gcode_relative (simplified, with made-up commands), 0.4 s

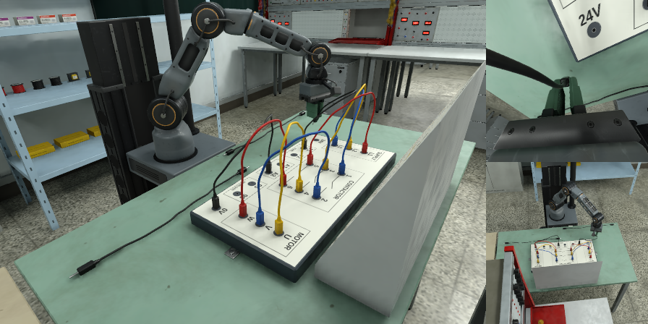R 447 300 95, 0 0 -100, -28 -96 0, 12. Base. Camera 906 -589 431, -59 66 -46, 76 64 -5

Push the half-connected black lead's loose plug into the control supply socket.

G91 G1 X18.2 Y-40.8 Z1.9 A-3.9 B-13.8 C8.6 S0.0
